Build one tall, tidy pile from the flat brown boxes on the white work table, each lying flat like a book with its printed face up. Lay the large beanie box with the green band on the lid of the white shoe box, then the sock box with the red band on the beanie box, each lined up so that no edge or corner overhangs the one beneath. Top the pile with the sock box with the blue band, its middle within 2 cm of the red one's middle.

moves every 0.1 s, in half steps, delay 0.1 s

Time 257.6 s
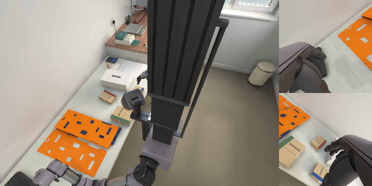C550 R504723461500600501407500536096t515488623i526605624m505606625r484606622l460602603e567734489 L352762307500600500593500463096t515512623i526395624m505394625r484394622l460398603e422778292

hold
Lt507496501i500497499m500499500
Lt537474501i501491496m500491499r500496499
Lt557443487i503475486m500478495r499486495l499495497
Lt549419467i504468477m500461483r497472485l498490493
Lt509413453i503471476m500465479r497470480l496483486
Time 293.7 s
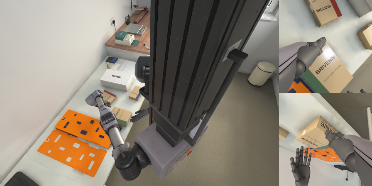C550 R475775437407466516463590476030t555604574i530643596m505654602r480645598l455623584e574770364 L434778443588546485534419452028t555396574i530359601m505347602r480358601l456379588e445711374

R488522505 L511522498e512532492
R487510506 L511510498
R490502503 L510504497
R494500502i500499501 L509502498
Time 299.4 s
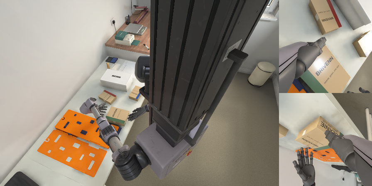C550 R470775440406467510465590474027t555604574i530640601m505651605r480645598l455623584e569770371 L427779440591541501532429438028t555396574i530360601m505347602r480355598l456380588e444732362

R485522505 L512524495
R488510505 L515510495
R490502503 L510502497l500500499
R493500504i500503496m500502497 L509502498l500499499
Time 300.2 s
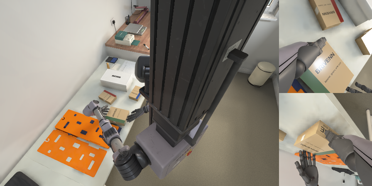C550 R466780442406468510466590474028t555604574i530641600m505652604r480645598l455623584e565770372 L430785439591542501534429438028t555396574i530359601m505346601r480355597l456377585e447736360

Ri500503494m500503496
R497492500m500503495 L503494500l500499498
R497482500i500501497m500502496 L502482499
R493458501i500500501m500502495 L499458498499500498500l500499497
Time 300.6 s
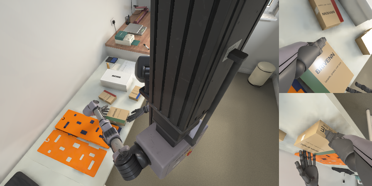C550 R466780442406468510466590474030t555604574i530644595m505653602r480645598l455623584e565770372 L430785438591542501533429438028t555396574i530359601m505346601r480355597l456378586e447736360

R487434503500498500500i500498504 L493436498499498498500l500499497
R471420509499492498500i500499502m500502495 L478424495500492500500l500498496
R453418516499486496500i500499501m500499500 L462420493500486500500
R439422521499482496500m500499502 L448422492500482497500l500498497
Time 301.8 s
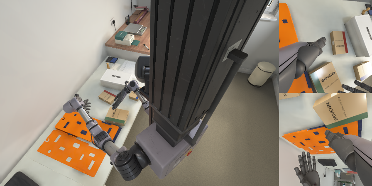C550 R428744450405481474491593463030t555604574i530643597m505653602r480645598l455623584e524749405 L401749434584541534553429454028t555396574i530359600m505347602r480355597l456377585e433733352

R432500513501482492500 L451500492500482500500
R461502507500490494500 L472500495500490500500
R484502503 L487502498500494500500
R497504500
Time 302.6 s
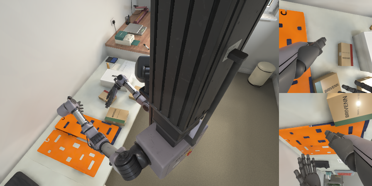C550 R413744452409486461501593464030t555604574i530643597m505653602r480645598l455623584e512730416 L389749432579541546559429462028t555396574i530359600m505347602r480355597l456377585e429732349

R503502500503498500500 L503502500497498497500
R508506501507496502500 L509504498496494493500
R521514500516490510500 L520510496493488485500
R534524500527486516500 L532518494489480475500
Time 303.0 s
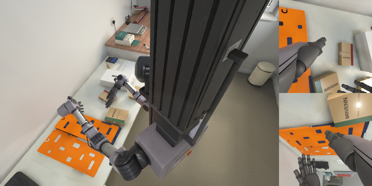C550 R414744452409487460501594466030t555604574i530643597m505653602r480645598l455623584e512730416 L390749432579540547558427465028t555396574i530359600m505347602r480355597l456377585e429733349

R545530501535482520500 L544522493484474466500
R551532501539478521500 L550526491482472463500
R551532501542478522500 L550526491482470460500
R552532500544478523500 L550526491482468460500
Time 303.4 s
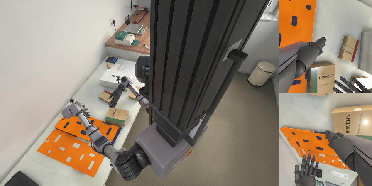C550 R423750452418487445491599490030t555604574i530643597m505653602r480645598l455623584e518737415 L399753431577528558545412483028t555396574i530359600m505347602r480355597l456377585e434740346

R552534500544476523500 L552526490482468460500
R552534500542476524500 L553526491482470460500
R551532501542476524500 L553524491480470459500
R551532498544478523500 L555526490482470460500
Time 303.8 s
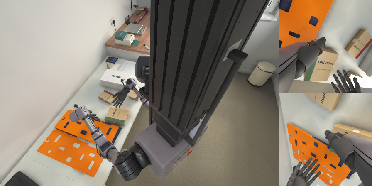C550 R435758451431494428473594519030t555604574i530643597m505653602r480645598l455623584e525745413 L410758430567515572518402504028t555396574i530359600m505347602r480355597l456377585e441749341

R551530498544478523500 L553526491482468460500
R550530497541478523500 L552524490482470460500i500500499
R544526499535480520500 L546520492484474466500
R534520500529484515500 L536516496487478472500i500500499
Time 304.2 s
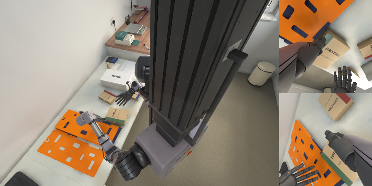C550 R447765451443509418452578541030t555604574i530643597m505653602r480645598l455623584e534752411 L421764428552508585485403518028t555396574i530359601m505347602r480355597l456377585e451756336

R521512500518490508500 L521510497491486484500i501496495
R509506498507496505500 L511504498495494491500
R502502499503498503500
hold
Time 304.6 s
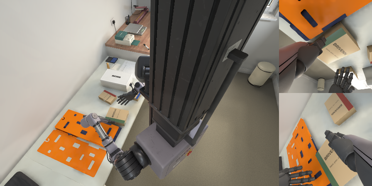C550 R452769450449517416443567548030t555604574i530643597m505653602r480645598l455623584e538754410 L426766428543507590469408522027t555396574i530360601m505347602r480355597l456377585e456759334

L500502500
hold
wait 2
R497504497 L499502498
R496510493499502498500 L496508498
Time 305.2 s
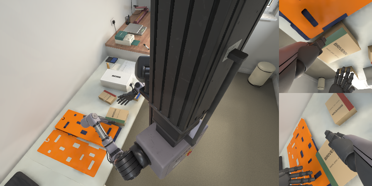C550 R452769450449517415442566548030t555604574i530643597m505653602r480645598l455623584e538754411 L426766428543507590469408523028t555396574i530360601m505347602r480355597l456377585e456759334

R494522487 L496522498501500502500
R494534484 L497534503
R495544485 L501544507
R497550487 L503550513
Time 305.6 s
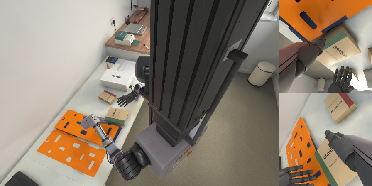C550 R451773448449517416443567548030t555604574i530643597m505653602r480645598l455623584e537755408 L426770428543507590469407522028t555396574i530360601m505347602r480355597l456377585e456760333

R497548487 L503548513500500500500
R497540487 L502538511
R497522487 L503522513
R497510487 L505510515
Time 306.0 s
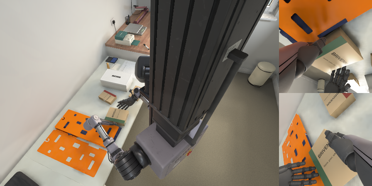C550 R450783445449517416443567548030t555604574i530643597m505653602r480645598l455623584e537756406 L426780430543507590469407522028t555396574i530360601m505347602r480355597l456377585e457760335

R498504489 L503504510
R497502490 L502500509i500498497
Rm500499502
Li500499497
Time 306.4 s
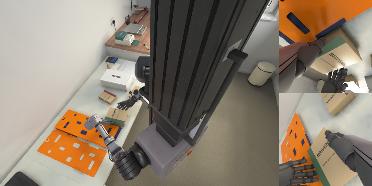C550 R450785443448518416444567549030t555604574i530643597m505655600r480646596l455623584e537757403 L427782432543508590470407523029t555396574i530358599m505347602r480355597l456377585e458759337

R500500494m500497503r500498502 Li500499497
Rm500498502r500497502 Li500499497
R499500496m500497503 Li500499496
R497498497m500497504r500497503 L501498504
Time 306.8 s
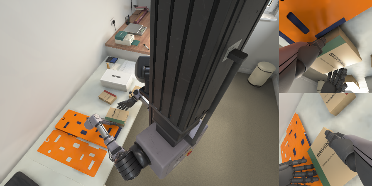C550 R450785443448518416444566549030t555604574i530643597m505655600r480646596l455623584e537757403 L427782432543508590470408523029t555396574i530357598m505347602r480355597l456377585e458759337

R493492498m500496505 L498492504i500501499
R487484500498498501500r501496505 L491482505i500502500
R470464505503498500500r500498503 L475462511503496500500i500501500
R451444510504496499500r500497503 L459442517503494500500m500503503
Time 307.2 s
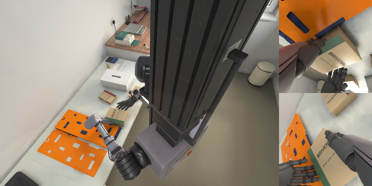C550 R449784443448518416444566549030t555604574i530643597m505654602r480645597l455623584e536757404 L426781433543508590470408523031t555396574i530356594m505345600r480355597l456377585e457758337

R435434513507496499500r500498502 L446430520503492500500i500500501m500503504
R426432516507496499500 L437426522503492497500
R424434515509496498500m500497503r500499502 L434428522503492497500i500501502
R425434517509496498500 L436428523503490500500m500505506
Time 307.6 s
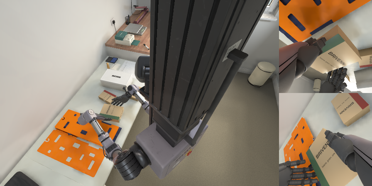C550 R437771446450523417444564552030t555604574i530643597m505653602r480644597l455623584e525749407 L415767436539508592468408521031t555396574i531356593m505344599r480355597l456377585e448753341

R423432518510496499500r500498503 L436426523503490500500i500502503
R425434517510496499500 L436428523503490500500
R432442513507496499500r500498502 L442436521503492500500i500502503m500504505
R445454510506496500500r500499501 L452450518503492500500i500502503
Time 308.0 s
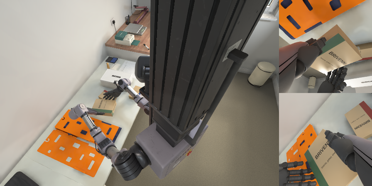C550 R421758450452531418443561555030t555604574i530643597m505653602r480645597l455623584e512733413 L401752440533508594467407519030t555396574i530356595m505345601r480355597l456377585e437743346

R463472506504498499500r500498502 L469468513i500502503
R479486500 L484484509i499503505m500503503
R493498498 Li500502504
R497500497m500497504 L500498503i500502503
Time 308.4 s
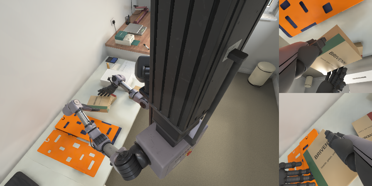C550 R413751452454535418443559557030t555604574i530643597m505654602r480645597l455623584e506721417 L393745443530508595467407519030t555396574i530357596m505346602r480355597l456377585e432736349

Rr500497503 Li500501501m500504504
R499498496498498501500 Li500502502
R499498496m500497503l500499501
Rm500498503l500498502
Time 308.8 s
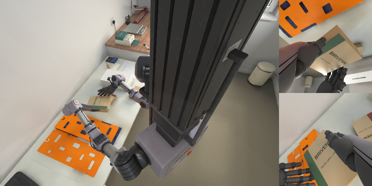C550 R412751453454535419443559558030t555604574i530643597m505654602r480645597l455624584e506720417 L393745443530508595467407519028t555396574i530358598m505348603r480355597l456377585e432736349

Rm500497503l500499501
Li500500499 B505497498
Rm500496504l500499501 B514491494
Li500499499m500501502 B525485489
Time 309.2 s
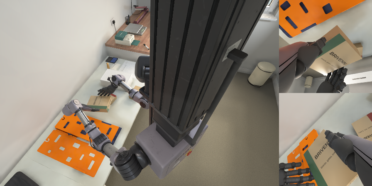C550 R413752453454535419443559558030t555604574i530643597m505654602r480645597l456623584e506720418 L393746443530509595467407519028t555396574i530358599m505348603r480355597l456377585e432736350

Li500499498 B534479484
Rm500497503r500497503l500499501 Lm500501501 B541475480
Li500500499m500503503 B548470477
Rr500497504l500499501 Li500501500m500502502 B551468476
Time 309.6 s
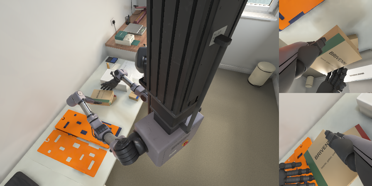C550 R416752474450535421446559560029t555604574i530643597m505653602r480644598l456622585e509720435 L397746465535509593468407520029t555396574i530357597m505347602r480355597l456377585e431736371

Rl500499501 Li500499497 B555466475
Li500498496 B555466474
Rr500498503 Li500498495 B554466475
Rr500498502 L503498503503498497500m500502502 B550468476
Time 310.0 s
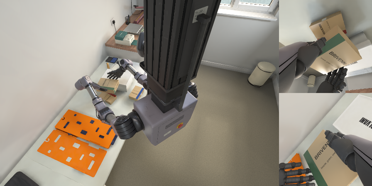C550 R425751511444535425450559564029t555604574i530643597m505653602r480644598l456622585e514720464 L405745503542509591470407523030t555396574i530357597m505346602r480355597l456377585e432736406

Rr500497503 L503498503i500498494 B546471478
Rr500498502 Li500499496 B539476481
Li500501500m500505505 B532480485
Rr500500499l500501499 Li500502504m500506506 B523486489
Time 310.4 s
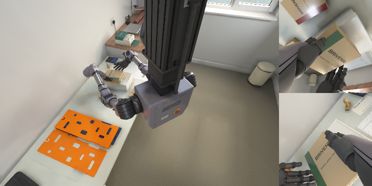C550 R435751542439535429455559567029t555604574i530643597m505651604r480643600l456621586e521720489 L415745536547508588471408524032t555396574i531354591m505344598r480355597l456377585e435736436

Rr500500499 Li500502505 B513492494
Rm500500501r500500499 Lm500507508
Rr500500498 Lm500506507
Rm500501500r500500498 Li500502503m500506507
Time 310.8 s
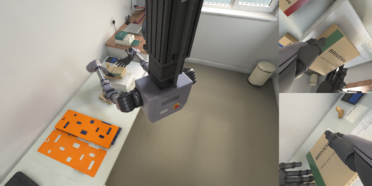C550 R439751552438535430456559568029t555604574i530643597m505652603r480643600l456622585e523720497 L418745546549508587471408525031t555396574i531355594m505346600r480355597l456377585e436736446

Rm500498502r500500498 Lm500505506
Rm500497503r500500498 L501496504i500502503m500506507
Rm500496504r500500497 Li500502503
Rm500501498r500501495 Li500502504
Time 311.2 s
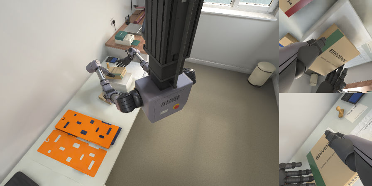C550 R439751551438535430456559568029t555604574i530643597m505652604r480643599l456622585e523720497 L418745545549509587471408525030t555396574i530356595m505346601r480355597l456377585e436736445

Rm500501497r500502496 Li500503504
Rm500501497r500502499
Rm500500498
R502500499501500502500m500500499r500499502l500499501 L502500499501500502500m500504505
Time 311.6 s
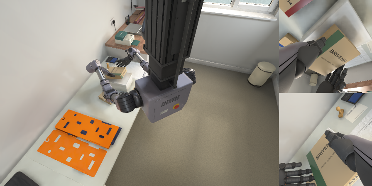C550 R439751551438535430456559568030t555604574i530643597m505654602r480646595l456623585e523720497 L418745545549508587471408525029t555396574i530357597m505348603r480355597l456377585e436736446

R504504499504500507500m500499499r500499502 L506500498504500507500
R509512495505498515500m500500498 L512500495509500513500m500503503
R516522491508498522500m500501496 L522508492513500521500i500500499m500503503
R516530491511500522500m500500499 L522516489511500522500i500498498m500497496
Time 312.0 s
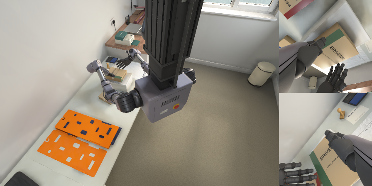C550 R440752551436533431453554570029t555604574i530643597m505651605r480645597l456622585e525725495 L419745545549509587477405523026t555396574i530359599m505351607r480355597l456377585e438738445

R510534494507500515500m500501498r500501499 L513522491507498515500m500495495
R503526497503500510500r500499501 L505522496505500506500m500495494
R502518499m500501500 L502524499m500493492
R503514497r500498502 L502524499m500490489
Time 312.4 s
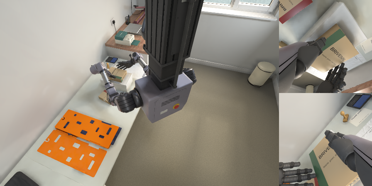C550 R442758550432530433447543573030t555604574i530643597m505653602r480646596l456622585e529733492 L422748543548510587488402518025t555396574i530357597m505355611r480355597l456377585e444744442

R502508496m500499501 L503518500503498500500m500489489
Rm500499501 Lm500484484
Rr500499501 Lm500483482
Rm500498502r500498501 Lm500481480
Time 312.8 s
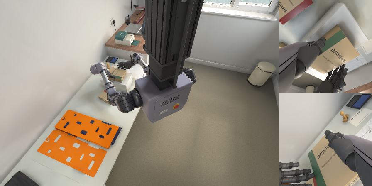C550 R442760550432529433447543573031t555604574i530643597m505655600r480646597l456622585e529733492 L422749543548511587488403519023t555396574i530357597m505359613r480355597l456377585e444744442

R502500499 L503518497m500481479
R504500502m500497503r500498502 L502518493m500480477
R505500506m500497503r500498502 L498518486m500480476
R509496513r500499501 L496516477503500500500m500479474
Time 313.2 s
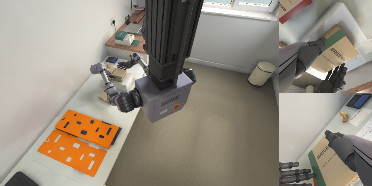C550 R442760551432529433447543573030t555604574i530643597m505654601r480644597l456622585e529733493 L422748543548510587488402518024t555396574i530357597m505357612r480355597l456377585e444744442

R510488521m500500501r500501500 L492506470m500479472
R510472521m500501499r500501500 L492490470m500479471
R508456519r500501500 L496472474m500484476
R507448520 L494446481m500501502
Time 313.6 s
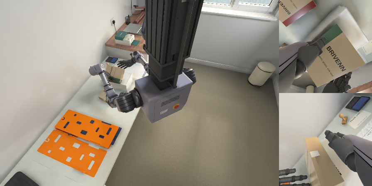C550 R443756554432529433447543572029t555604574i530643597m505653603r480645598l456622585e530729497 L421748538548510587488402518034t555396574i530357597m505338590r480355597l456377585e442746438

R503448519 L493448485m500507513
R503468510r500501499 L495466491m500508513
R502484506r500501498 L499482493m500507510
R501494502 Lm500505506
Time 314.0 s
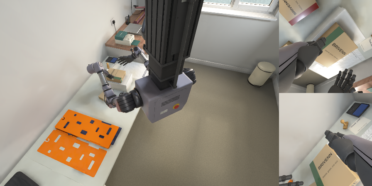C550 R445747558432529433447543573029t555604574i530643597m505653602r480645597l456622585e530725499 L420738535547510587488402517032t555396574i530357597m505341595r480355597l456377585e439745438

R500498500 Lm500503504
Rr500501498
hold
Lt502501501l500499498
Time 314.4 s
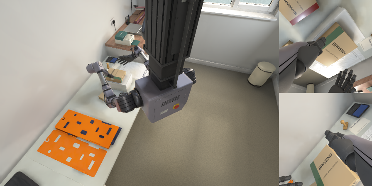C550 R445746558432529433447544573029t555604574i530643597m505653602r480643600l456622585e530725500 L420737534548509587488402517029t555396574i530357597m505347602r480355597l456377585e438745438

Lt519516508i500500499m500502501
Rr500503497 Lt529551526i499505504m500504502r500503502
Lt509589539i499506504m500513504r501505503
Rr500503497 Lt461610531i499508504m500516502r501509503
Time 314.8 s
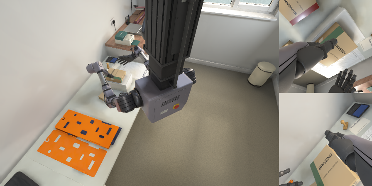C550 R445746558432529433447544573029t555604574i530643597m505653602r480644599l456622585e530725500 L420737534548509587488402517056t581427591i530361602m505351604r480357599l456378586e438745438

Rr500502497 Lt434592508m500511499r501505501
Lt447554493m500503498
Lt476522490m500502499r500503500
Rr500501498 Lt491508494
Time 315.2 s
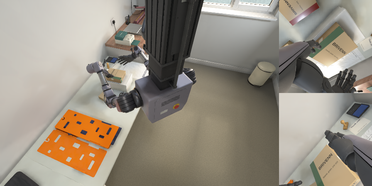C550 R445746558432529433447544573029t555604574i530643597m505653602r480644599l456622585e530725500 L420737534548509587488402517096t520533611i529368605m505364605r481364601l456378586e438745438

Rr500501498
R501496502r500502497 Lt498497501i500504503m500504503r500504503l501504504
R508486503r500503497 L499500498503504503500t499493506i499508507m500507507r501507507l502507507
R522474510 L497500497505508509500t500491509i499510509m500510509r501509509l502508508
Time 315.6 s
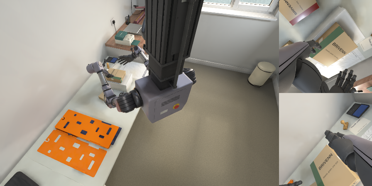C550 R445745558432529433447544572029t555604574i530643597m505653602r480642601l456622585e530725500 L420737534548509587489402517096t515535608i529370606m505368607r481369603l457382590e438745438

R541466520r500503497 L493500492510516515500t500489508i499511509m500511509r501510509l501505504
R552466527r500502497 L492500488514524522500t500494503i499511508m500511508r501511508l501503503
R551480525 L490500485519530528500t500497501i499506504m500506504r501506504
R540494519 L490500485522532531500i499505503m500505503r501505504
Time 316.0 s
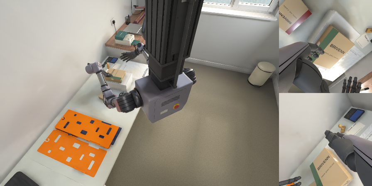C550 R454739563432529433447543573029t555604574i530643597m505653602r480645598l456622585e534725502 L419737532559509581504400509096t515525617i527383618m505382618r483382615l459390598e437744436

R525500510r500501498 L491500484521534534500m500503502r500503502
R507500505500500500500r500501498 L491498484520534533500t500499500
R501500502 L490498485520536533500t500497500
L490498485520536533500t500499500m500501500
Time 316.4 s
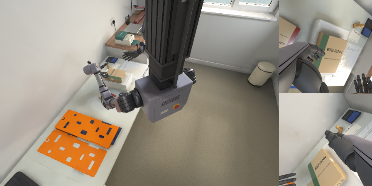C550 R458738565432529433447544573029t555604574i530643597m505653602r480643601l456622585e538725504 L417737528575515565528405489096t515523618i527387619m505385621r483386617l459390598e434744434

L491498484520536533500i500499500m500500501
Rr500503497 L491498484520536533500t500499500m500499500
L493496485520536533500m500499500
Rr500503496 L493496485520536533500i500501500m500500499
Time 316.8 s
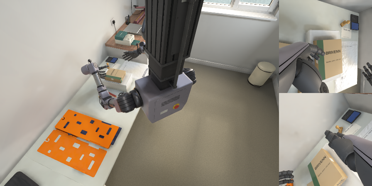C550 R458738565432529433447544573029t555604574i530643597m505653602r480644599l456622585e538725504 L416737524585526546544417465096t516521618i527386619m505385621r483386617l459390598e431743433

Rr500502497 L493496485520536533500
Rr500500499 L493496485520538533500
Rr500499501 L495496485519538531500
Rr500499501 L495496485519538531500
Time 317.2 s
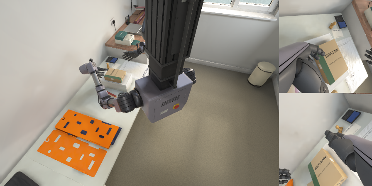C550 R458738565432529433447544573029t555604574i530643597m505653602r480645597l456622585e538725504 L414737520587542526549437440096t516520618i527387619m505385620r483386617l459390598e428741433

L494498484519536531500
L494496484517538533500
L496496483517540533500
L497500484519538531500
